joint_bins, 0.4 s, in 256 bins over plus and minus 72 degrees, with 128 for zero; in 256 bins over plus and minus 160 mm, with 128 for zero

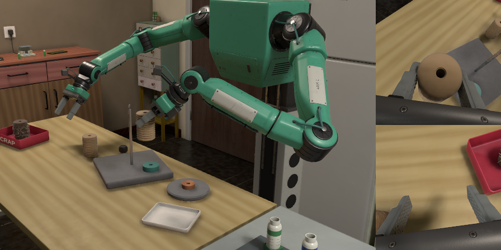R joints 39 71 -55 98 -122 38 21, 645 -472 138, 64 11 -76, 19 -98 2, 82. L joints 36 39 -38 118 -124 65 2, 592 105 255, 48 -60 -64, -78 -63 1, 53. Torso joints 732. Base. Camera 1205 1216 659, -54 -78 -32, -82 57 0

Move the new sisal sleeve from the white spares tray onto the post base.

129 126 121 146 125 138 129 190 145 114 122 128 135 142 130 116 128 128 128 128
